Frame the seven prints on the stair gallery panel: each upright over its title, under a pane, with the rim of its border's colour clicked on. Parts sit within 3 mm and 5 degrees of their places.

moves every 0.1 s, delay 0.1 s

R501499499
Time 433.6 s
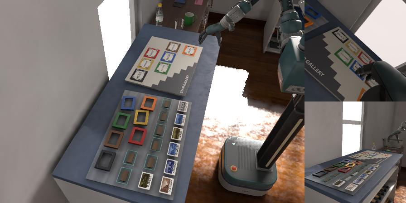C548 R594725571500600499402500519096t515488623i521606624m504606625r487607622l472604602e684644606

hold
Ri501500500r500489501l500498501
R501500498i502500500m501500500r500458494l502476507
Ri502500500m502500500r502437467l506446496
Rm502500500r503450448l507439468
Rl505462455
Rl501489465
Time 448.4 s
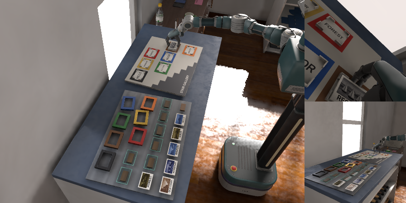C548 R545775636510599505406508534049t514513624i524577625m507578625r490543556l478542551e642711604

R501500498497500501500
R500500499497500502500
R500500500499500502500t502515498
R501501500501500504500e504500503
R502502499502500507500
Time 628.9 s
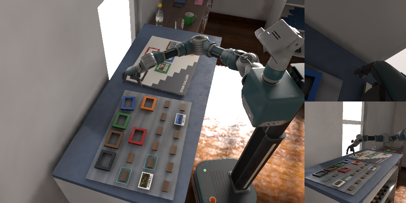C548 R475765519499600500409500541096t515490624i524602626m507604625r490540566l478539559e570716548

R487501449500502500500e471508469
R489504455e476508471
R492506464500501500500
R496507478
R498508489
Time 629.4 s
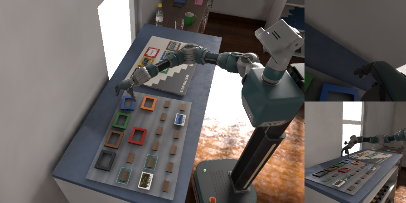C548 R468767495500600500410500543096t515490624i524602626m507604625r490540566l478539559e558719534

R500505496
hold
hold
B500500501
B498497511
B495493528
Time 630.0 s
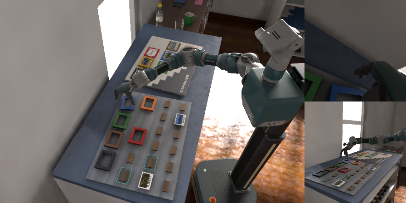C548 R468769494500600500410500543096t515490624i524602626m507604625r490540566l478539559e557720533

B493488546
B492485555
B492485555
B493488546
B495492530
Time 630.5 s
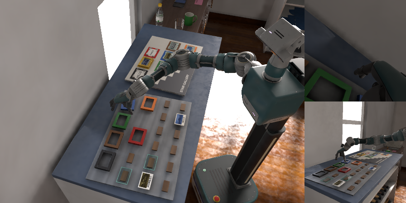C548 R464769470500600500404500526096t515490624i524602626m507604625r490540566l478539559e545720524

hold
hold
hold
hold
hold
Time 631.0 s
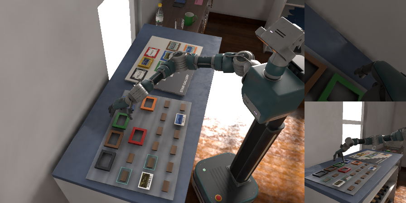C548 R464769465500600500403500523096t515490624i524602626m507604625r490540566l478539559e544720523

R501505500t500503501m500499500
R501512500t500507501i500497500m500495500
R501516499i500497500
R501514499m500495500
R501511500t500503499i500502498m500495500
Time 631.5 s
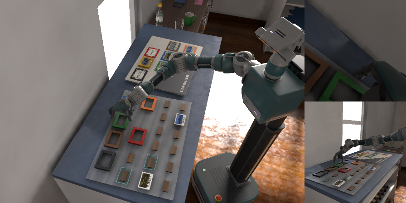C548 R464774465500600500403500523085t515497625i523596627m507599625r490540566l478539559e545722522

R501507500i500504498m500495500
R501503499t500503500i500508498m500495500
Rt500505500i501509498m500495500
Rt500506500m500495500
Rm500495500
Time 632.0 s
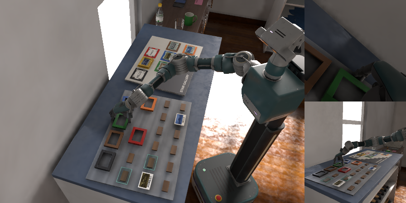C548 R464777465500600500403500523079t515502624i524601626m507592625r490540566l478539559e545723521

Ri500501500m500498500
Rt500512501i499496501m500494500r500500498l500501498
Rt500521500i499491502m500490499r500500497l501500497
Rt500522499i499491502m500488499r500500497l501501497
Ri500493501m500485498r500500497l501501497
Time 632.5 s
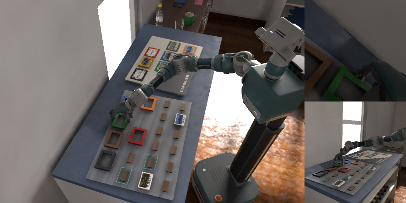C548 R464777465500600500403500523072t516507625i523595627m507593625r490540563l479539557e545723522

Rm499483498r500500497
Rr500500497l500500498
Rr500500497l500500498
R502499500
Rr500501497l500501498
